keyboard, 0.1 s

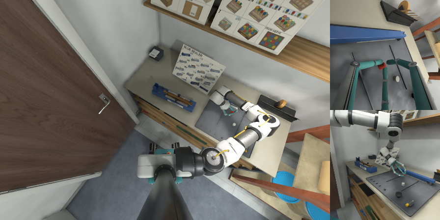R 597 1046 384, 74 65 -15, 8 -31 -95, 14, tips 0 -14 199, 10 6 198, -13 8 199. Base. Camera 1099, -1 93 36, 100 1 0

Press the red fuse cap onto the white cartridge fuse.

> d4 f6 k1 q1 l2 x14
